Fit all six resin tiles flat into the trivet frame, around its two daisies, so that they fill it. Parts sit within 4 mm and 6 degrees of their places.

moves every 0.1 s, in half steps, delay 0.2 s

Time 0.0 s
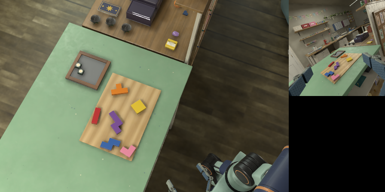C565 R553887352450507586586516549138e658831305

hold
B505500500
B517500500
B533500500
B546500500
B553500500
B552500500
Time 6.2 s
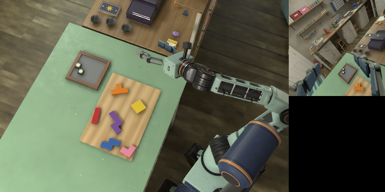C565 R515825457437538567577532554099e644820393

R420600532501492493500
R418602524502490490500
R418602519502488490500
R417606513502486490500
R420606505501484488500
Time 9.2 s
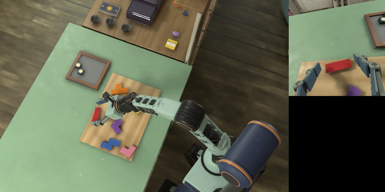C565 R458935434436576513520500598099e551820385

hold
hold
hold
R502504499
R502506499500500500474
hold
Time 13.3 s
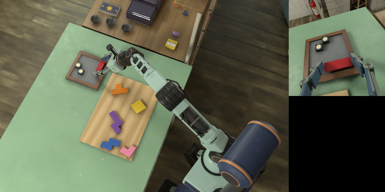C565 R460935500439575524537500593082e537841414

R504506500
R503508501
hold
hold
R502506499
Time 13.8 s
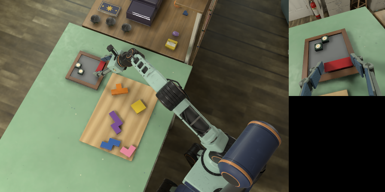C565 R460936500438575525537500593082e537841415

R500502500
R500498500
R499494498500500500500
R497494499
R497498499
R500506500
R503506501
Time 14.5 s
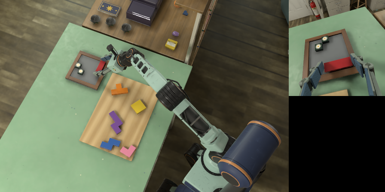C565 R460936500439575525538500593082e537841414

R505506502
R504506500
R503508501
hold
hold
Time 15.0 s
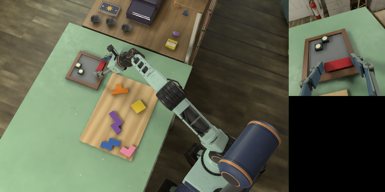C565 R460936500438575525537500593082e537841415

R503506501
R504502500
hold
R504500500
hold
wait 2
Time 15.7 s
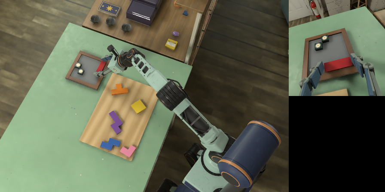C565 R461936500438575524537500593082e538841414

R500500500500500500510
R500500500500500500509
hold
hold
R500494500
R500480500
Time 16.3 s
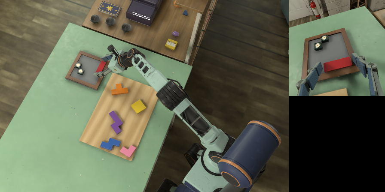C565 R461936500438575525537501593091e538841414

R506470490500496500480
R522466473499488498500e516472483
R540470455499478498500
R554476439499468498500
R563484430499464498500
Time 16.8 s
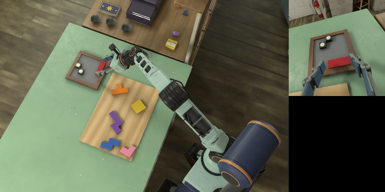C565 R464930496437575521532500595071e540837412

R566488426500462496500
R565492425498462496500
R566498426498462496500
R568502426498460496500
R565504425498460496500
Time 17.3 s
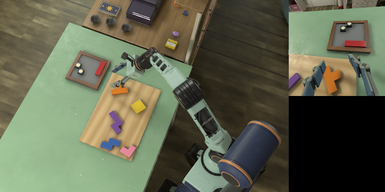C565 R481926477435576500499499600071e552826409

R566510426498462496500
R566514426498462496500
R563518430498460496500
R556522438498460496500e503500501
R545524451501464497500
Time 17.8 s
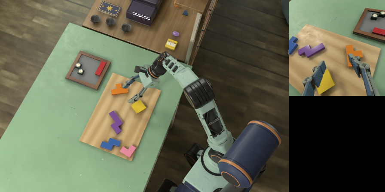C565 R499928457441578478465499594071e561820407

R533524463501472497500
R522520478499480498500
hold
R502504499
hold
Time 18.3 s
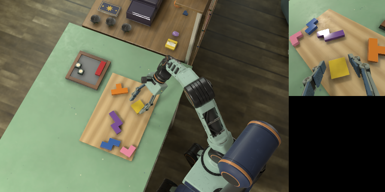C565 R508934446449578465442499582071e561820408

hold
R499510498
R498520496
R496520497
R497510499
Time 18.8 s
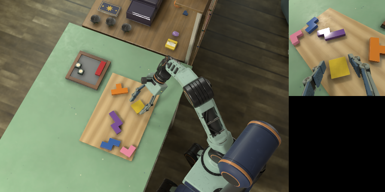C565 R508936446449579464442500582071e560821409

hold
hold
R500500500500500500474
hold
hold
hold
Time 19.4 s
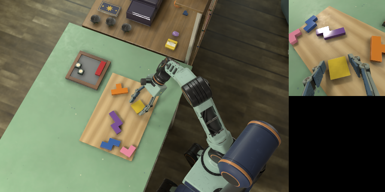C565 R507937446449579464442500582068e559822410

hold
hold
R500498500
R500482500
R497464504
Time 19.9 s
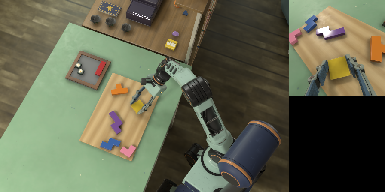C565 R507937446449579464442500582054e559822410

R481458512500508500500
R459460525500518500500
R438466540500528500500
R424472549500536500500
R420480554501538502500
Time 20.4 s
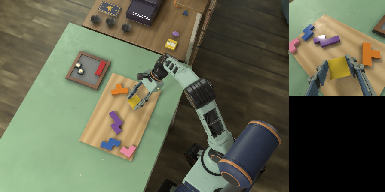C565 R501928450447579469450500586054e561820407

R416484556501538502500
R418492555501538502500
R416496556501538502500e458522492
R416500556501540502500e453526492
R416506556503540501500
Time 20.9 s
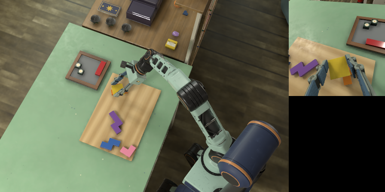C565 R480924464440579488482501598054e555823406

R418510555503538501500
R421514553503538501500
R429520549503538501500
R438522542502538504500
R454524532502532504500
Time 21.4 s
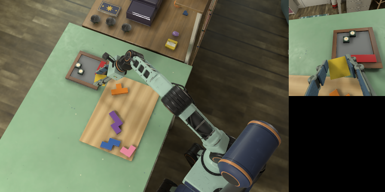C565 R457926479440579509517501599054e541832405

R471522522503524501500
R486514512
R497504504500504500500
hold
hold
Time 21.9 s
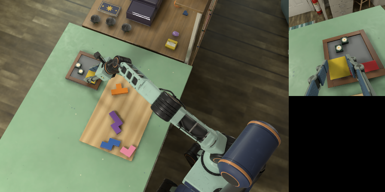C565 R448931485442579523537500593054e532840403

hold
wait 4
R500504500
R499506503
R499508503
R500506500
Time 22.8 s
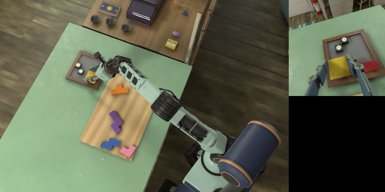C565 R449932485442579522537501593054e532840403

R500508500
R500508500
R500510500
R502510499
R502510499
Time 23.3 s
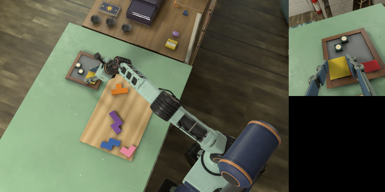C565 R448934486443579522537501593054e532841404

R502508499
R501506497
R501506497
hold
hold
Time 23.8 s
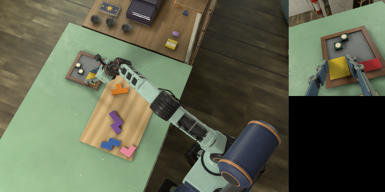C565 R449936485442579523537501593054e531842404

R500504500500500500510
R500504500500500500509
hold
hold
R500498500
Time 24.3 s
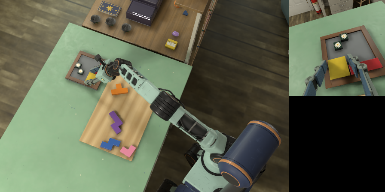C565 R449937485442579523537501593063e531842404

R500486500
R504472494500498500480
R516468474500490500500
R528472450500480500500
R536476430500472500500
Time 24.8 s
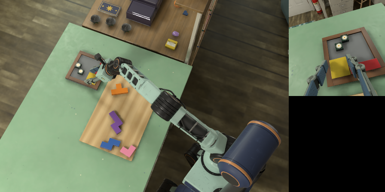C565 R449933484442579522536501593052e532841403

R544480419500466500500
R549486415500464500500
R551490414499464498500
R552494411499462498500
R552494411499462498500
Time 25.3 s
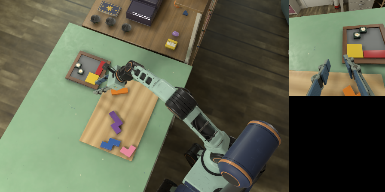C565 R461928464438578506509500600043e545827399

R551496414499464498500
R552498411499462498500
R550502412496462497500
R550504412496464497500
R550504412499464498500e525484483
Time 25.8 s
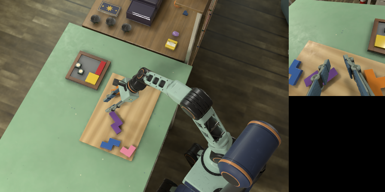C565 R474926440440578485475499597043e557818396

R552504411499462498500e524486481
R552508411499462498500
R552510413499462498500
R551512414497462499500
R549516415497462499500
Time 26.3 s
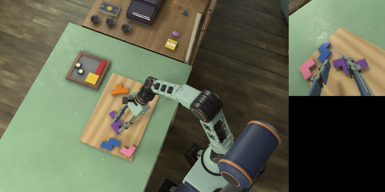C565 R488928416448579466445499583043e565814391

R543520425499464498500
R537520436499466498500
R529520452499470498500
R520516465500478500500
R510510484500488500500
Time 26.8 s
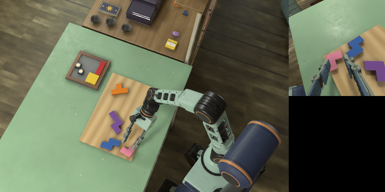C565 R500932396462579451421500561043e568812389

R503504496
hold
hold
R500510500
R502520499
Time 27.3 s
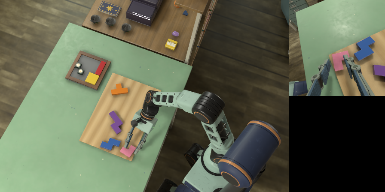C565 R502934393466579448416500555043e567813390

R502518499
R500508500500502500500
hold
R500502500
R500502500500500500474
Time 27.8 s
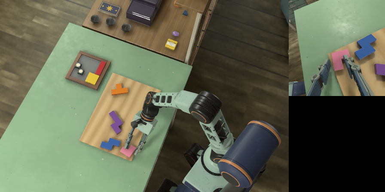C565 R502937392466579448417500555043e564814391

R500500500
hold
hold
hold
hold
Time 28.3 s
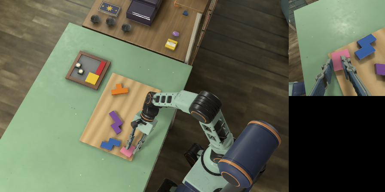C565 R502937392466579448417500555027e564814391

R500498500
R500482500
R497464504
R483460524500508500500
R464466549500518500500
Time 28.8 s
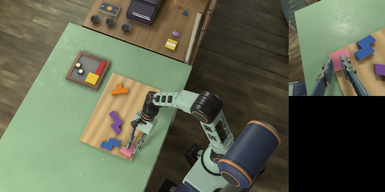C565 R502935392466579448417500555026e565813390

R448472571498528501500
R439476583498534501500
R435482589500536500500e471512510
R433486590503536501500e469514509
R433488590501536502500e468516512
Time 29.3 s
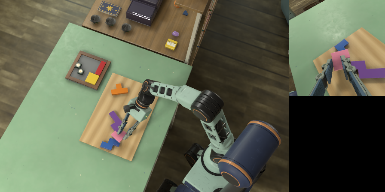C565 R490927409456578456431501572026e566813391

R435492589501538502500
R433494590501538502500
R433496590503536501500
R434498591503536501500
R434500591501538502500
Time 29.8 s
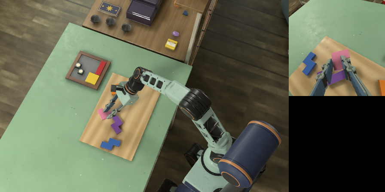C565 R472924434444579474459501591026e556819395

R434502591501538502500
R434504591501538502500
R435506589502536504500
R434508591504538503500
R433512590503538501500
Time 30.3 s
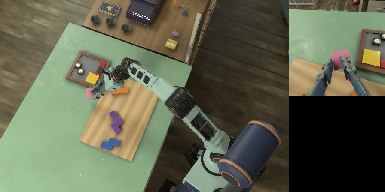C565 R454925458439579493491502600026e544828400

R434514587503538501500
R441518579504536503500
R449518568502534504500
R460518554501530502500
R472520537501524502500
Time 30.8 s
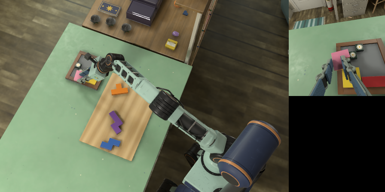C565 R438928481440579514524501597026e531843405

R487512518
R496502506503504501500
hold
hold
R500502500
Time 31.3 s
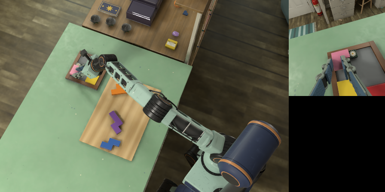C565 R433931488442579523537500593026e525852406

R500504500
R499508498
R499508498
R500508500
R500508500
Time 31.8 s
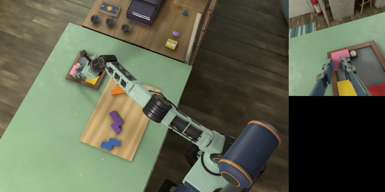C565 R433932488443579523537500593026e525853406

R500508500
R500508500
R500506500
hold
R498502501
